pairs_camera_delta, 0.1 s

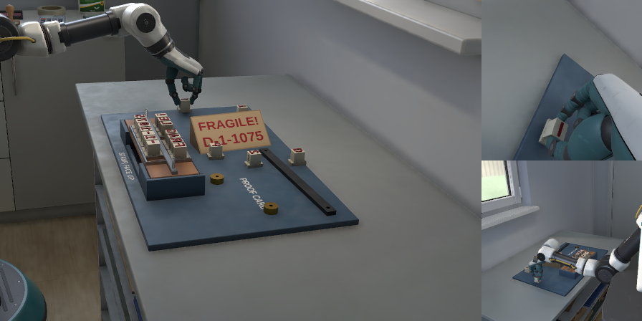R -135 -147 1543, -5 91 41, 95 -8 29, 9, tips 15 29 124, 16 62 125, 6 43 69, -9 40 61, -21 39 55. Base. Camera 548, 5 -91 -41

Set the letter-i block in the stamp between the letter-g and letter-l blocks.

position x=+2 y=-29 z=-13 grip=-9 thumb thumb_x=+1 thumb_y=+13 thumb_z=-3 index index_x=+2 index_y=-12 index_z=-4 middle middle_x=+0 middle_y=+0 middle_z=-2 ring ring_x=+0 ring_y=+0 ring_z=-2 little little_x=+0 little_y=+0 little_z=-2
